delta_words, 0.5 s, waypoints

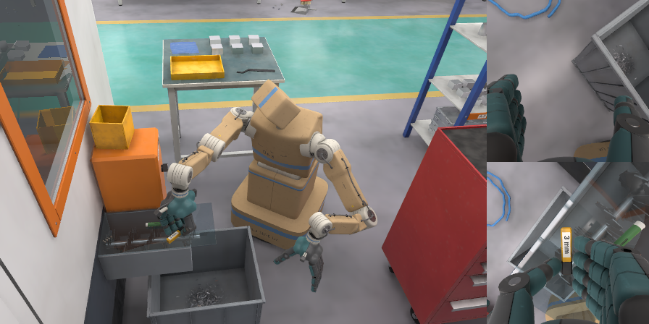R -201 1184 948, -6 99 -9, -74 1 67, 19, tips 0 -24 180, 43 20 183, 14 20 183, -14 20 183, -43 20 183. L 295 1441 932, -24 95 -22, -88 -12 47, 156, tips 0 97 180, 43 -93 183, 14 -93 183, -14 -93 183, -43 -93 183. Camera 1884, 3 66 75, 100 -4 0

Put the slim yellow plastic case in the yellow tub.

R near 1 tipaway 0 close 6t500501500i500492500m500498500r500499500l500492500 L right 0
